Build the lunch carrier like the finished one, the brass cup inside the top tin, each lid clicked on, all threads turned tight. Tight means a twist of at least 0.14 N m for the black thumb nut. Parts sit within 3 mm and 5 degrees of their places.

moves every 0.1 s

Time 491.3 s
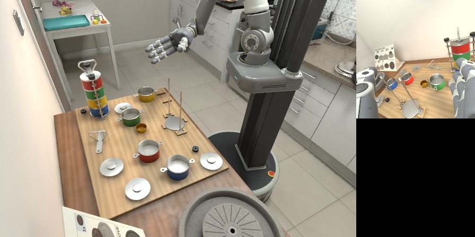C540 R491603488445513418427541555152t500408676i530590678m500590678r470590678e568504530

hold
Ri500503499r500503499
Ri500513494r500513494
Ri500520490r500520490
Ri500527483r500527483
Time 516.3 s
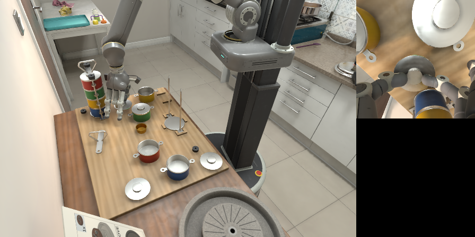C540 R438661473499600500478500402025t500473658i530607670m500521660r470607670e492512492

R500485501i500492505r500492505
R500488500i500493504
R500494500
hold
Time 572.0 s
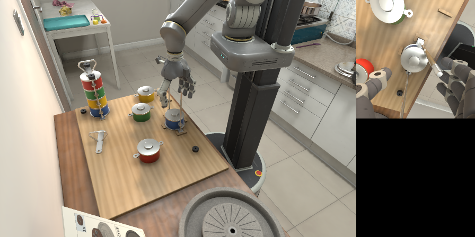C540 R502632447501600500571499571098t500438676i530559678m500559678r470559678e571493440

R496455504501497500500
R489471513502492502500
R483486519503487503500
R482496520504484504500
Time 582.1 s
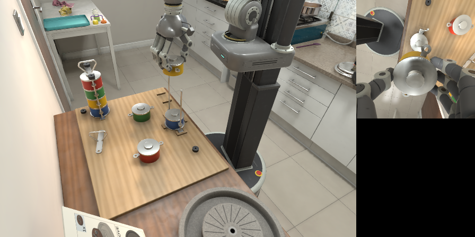C540 R499598454499600501422500438077t500448676i530538678m500549678r470538678e564468499

R501513471499488500500
R501513480499491500500
R501508490499495500500
hold
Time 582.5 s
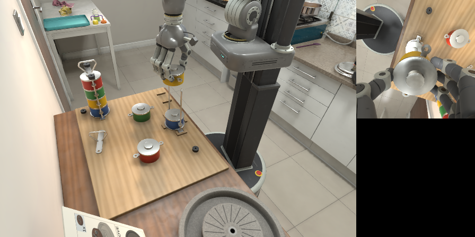C540 R499603446500600501430500429077t500448676i530538678m500549678r470538678e557470494

R500499501
hold
hold
hold
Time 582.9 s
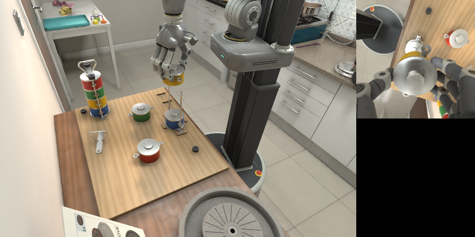C540 R499603446499600500429500429077t500448676i530538678m500549678r470538678e558470495

R503507500
R505513500500500499500
R504515499
R501513499
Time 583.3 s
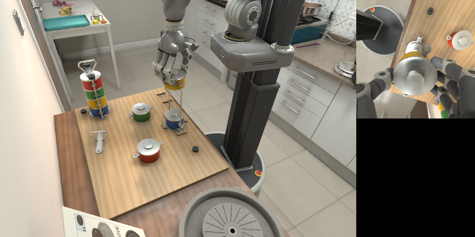C540 R501608446500600500429500429077t500448676i530538678m500549678r470538678e555470493

R501510500
R501508501
R500507501
R500506500
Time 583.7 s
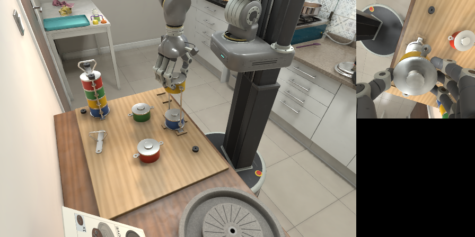C540 R501612446500600500429500429077t500448676i530538678m500549678r470538678e552471491

R500506500
R500505500
R500503500
hold
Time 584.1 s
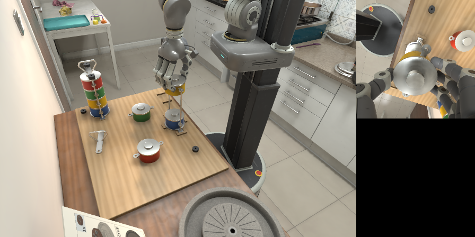C540 R501614446500600500429500429077t500448676i530538678m500549678r470538678e550471490

hold
hold
R500509500
R500520500
R500531500
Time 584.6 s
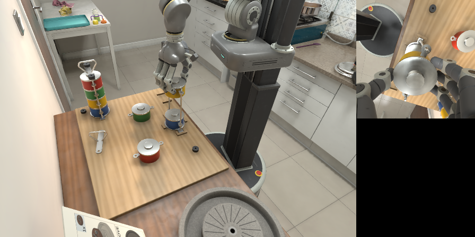C540 R501618446500600500429500429077t500448676i530538678m500549678r470538678e547473488

R500537500
R500539501
R500538501
R501532500
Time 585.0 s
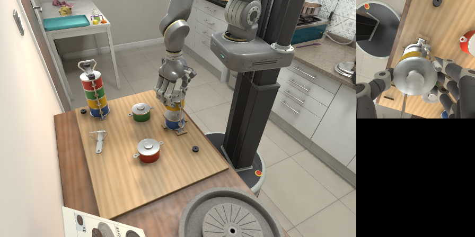C540 R501635446501600500429501429077t500448676i530538678m500549678r470538678e534479480

R501524500
R500517500
R500513500
R500510500
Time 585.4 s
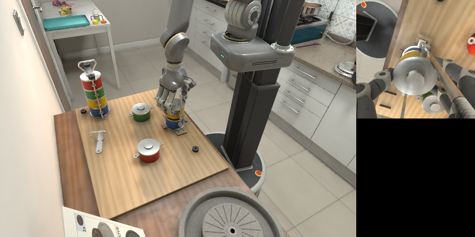C540 R501644446501600500429500429077t500448676i530538678m500549678r470538678e527484474

R500507501
R500503501
hold
hold
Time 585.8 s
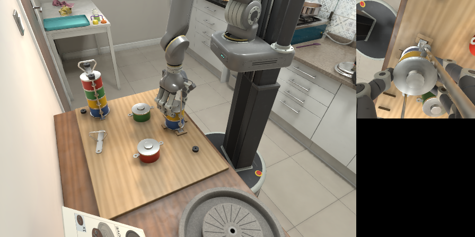C540 R501646446500600500429500429077t500448676i530538678m500548678r470538678e526485473

R500501500t500520497i500490498m500489499r500489498
Rt500507500i500497500m500496500r500496500
R500500500t500499500i500501500m500501500r500501500
Rt500498500i500502500m500502500r500502500
Rt500497500i500503500m500503500r500503500
Rt500497500i500504500m500504500r500504500
Rt500489500i500519500m500510500r500518500
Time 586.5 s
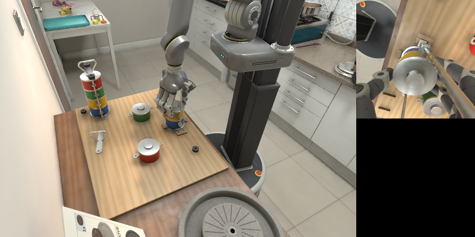C540 R501646446500600500429500429084t500444676i530541678m500552678r470542678e526485473

Rt500492500i500517500m500507500
Rt500497500m500503500
Rt500502500
R500498500r500501500
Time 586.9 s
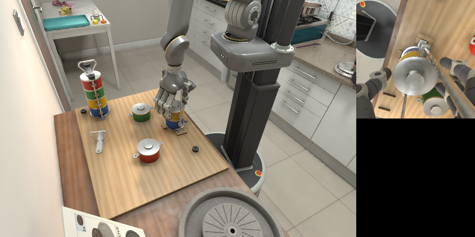C540 R501646446500600500429500429097t500438676i530557678m500558678r470558678e526486473

R500490500
R500479500t500499500i500502500m500502500r500502500
R500467501
R500459501
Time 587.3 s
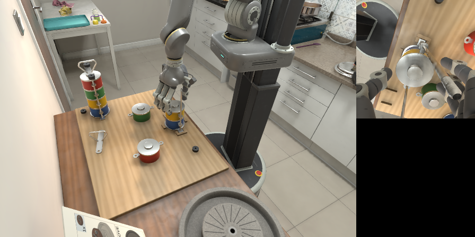C540 R501638446500600500429500429097t500439676i530559678m500559678r470559678e532480478

R500453500
R499450499500501500500
R491460496500507501500
R482474494499513503500
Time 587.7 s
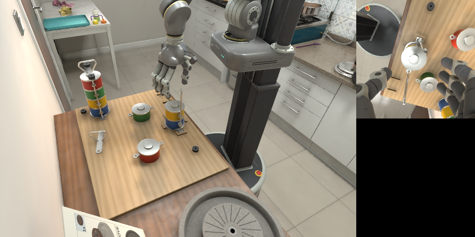C540 R499618446499600499427499432098t500438676i530559678m500560678r470560678e547473489

R475486493498516504500
R475493496497518504500
R476497498497518504500
R477500500496518505500
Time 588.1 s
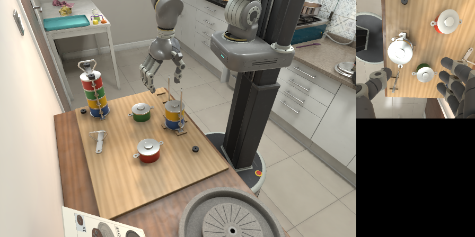C540 R489613444492600497412492454098t500438676i530559678m500560678r470560678e547473488

R477503501496517505500
R479505504496517504500
R481507506495518504500
R483509506495518504500
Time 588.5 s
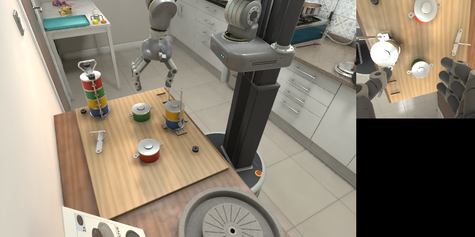C540 R479616445485599493403484481098t500438676i530559678m500560678r470560678e544474487

R484510508495517504500
R485512508494517504500
R487514510494517504500
R488514510494517504500
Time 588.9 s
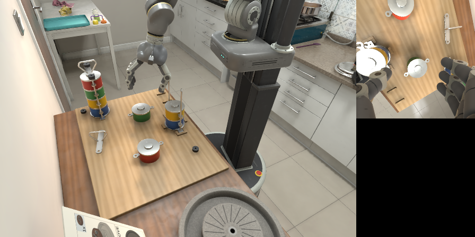C540 R472621449477597490403478509098t500438676i530559678m500560678r470560678e540475485

R489515510494517504500
R490517511493517504500
R491518511493516503500
R492519512492516503500
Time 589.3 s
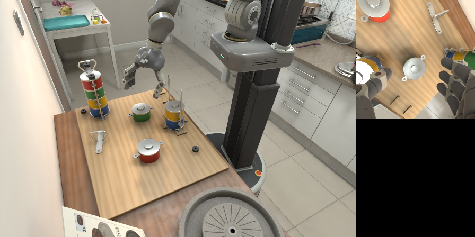C540 R467628453470595488410476536098t500438676i530559678m500560678r470560678e534478483

R491520512492516503500
R492522513492516503500
R493525512492515502500
R493525510494513500500
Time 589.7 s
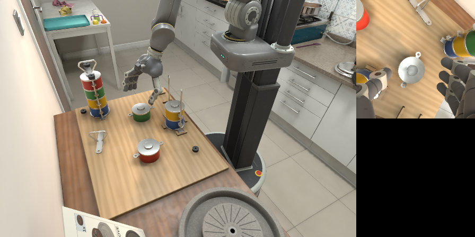C540 R464638458463592485422478559098t500438676i530559678m500560678r470560678e523483484

R494520506499508493500
R496513501504503487500
R498509499507500483500
R498508498508499482500
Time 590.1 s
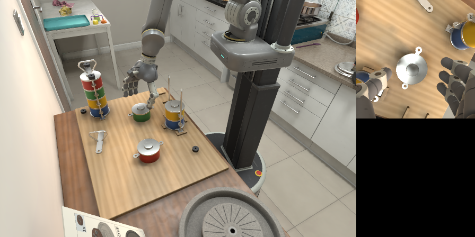C540 R462645460478597490424489564098t500438676i530559678m500560678r470560678e516489482

R497510499508500483500
R497510499507500484500
R498506499504500490500
hold
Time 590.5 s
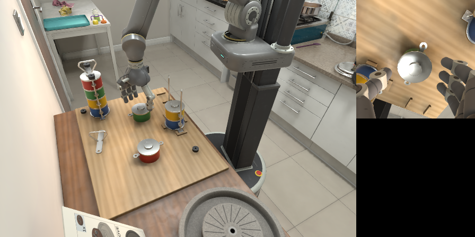C540 R461649460500600500423500564098t500438676i530559678m500560678r470560678e511496475

hold
hold
hold
R500509500
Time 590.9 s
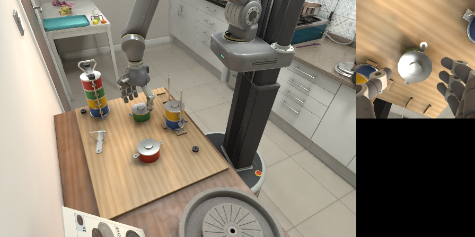C540 R461649460500600500423500564098t500438676i530559678m500560678r470560678e511496475

R501517500
R500520500
R500518500
R501514500
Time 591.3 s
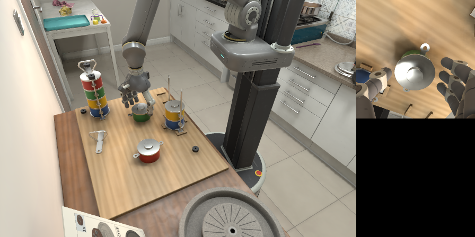C540 R461657460500600500423500564098t500438676i530559678m500560678r470560678e506501474

R500510500500500500500
R499506500
R500502500
hold
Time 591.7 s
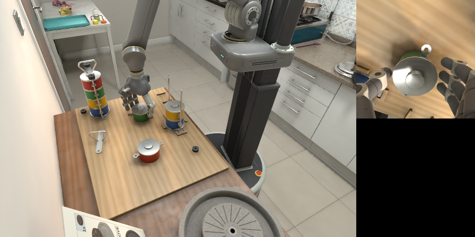C540 R461660459500600500423500564098t500438676i530559678m500560678r470560678e504503473

Rt500505500i500496500m500496500r500496500
Rt500506500i500495500m500495500r500495500
Rt500505500i500495500m500495500
Ri500495500m500495500r500495500
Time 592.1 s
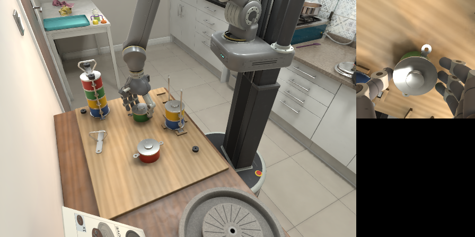C540 R461660459500600500423500564089t500443676i530555678m500556678r470556678e504503473

Ri500495500m500495500r500495500
Rt500502500i500495500m500495500r500495500
Rt500504500i500495500m500495500r500495500
Rt500505500i500495500m500495500r500495500
